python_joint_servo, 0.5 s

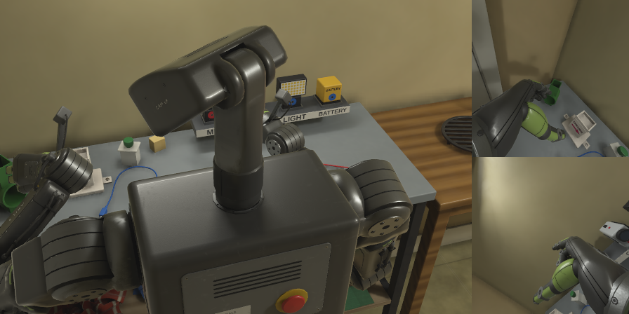R joints 17 16 -15 118 28 -27 88, 539 -75 290, 41 90 17, 90 -43 11, 72, tips 15 -12 123, 15 105 124, 6 44 75, -10 40 66, -22 39 59. L joints 28 46 -28 137 3 -106 125, 481 289 193, 74 -20 -64, -26 -97 0, 82, tips 15 2 124, 21 -95 126, 4 -95 126, -12 -96 122, -28 -96 106. Torso joints 392. Base. Camera -517 158 926, 76 -22 -61, -28 -96 0
right.servo_j([0.296, 0.276, -0.254, 2.063, 0.493, -0.474, 1.542])
right.gripper.move(0.072)
right.move_thumb(0.015, -0.012, 0.123)
right.move_index(0.015, 0.105, 0.124)
right.move_middle(0.006, 0.044, 0.075)
right.move_ring(-0.010, 0.040, 0.066)
right.move_little(-0.022, 0.039, 0.059)
left.servo_j([0.487, 0.810, -0.481, 2.390, 0.060, -1.851, 2.189])
left.gripper.move(0.082)
left.move_thumb(0.015, 0.002, 0.124)
left.move_index(0.021, -0.095, 0.126)
left.move_middle(0.004, -0.095, 0.126)
left.move_ring(-0.012, -0.096, 0.122)
left.move_little(-0.028, -0.096, 0.106)
torso.move(0.392)
base.move(0.000, 0.000, 0.000)

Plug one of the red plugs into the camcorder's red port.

right.servo_j([0.247, 0.584, -0.225, 2.065, 0.668, -0.511, 1.505])
right.gripper.move(0.036)
right.move_thumb(0.015, 0.011, 0.124)
right.move_index(0.015, 0.077, 0.125)
right.move_little(-0.021, 0.039, 0.059)
left.move_index(0.021, -0.096, 0.125)
left.move_ring(-0.013, -0.096, 0.122)
left.move_little(-0.028, -0.096, 0.107)
